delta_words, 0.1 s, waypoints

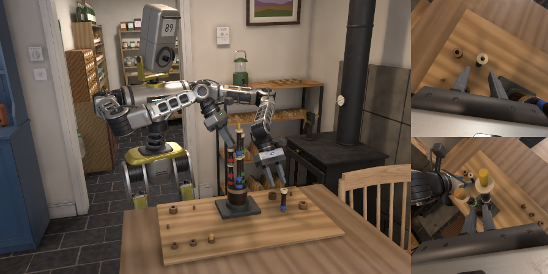R 77 379 1076, 49 85 -17, -32 0 -95, 14. L 250 543 1078, 24 85 -47, -89 0 -46, 42. Base. Camera 658, -1 31 95, 100 4 0

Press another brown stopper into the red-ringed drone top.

R down 10 near 1 cw 1 close 14 L right 0 B500500500
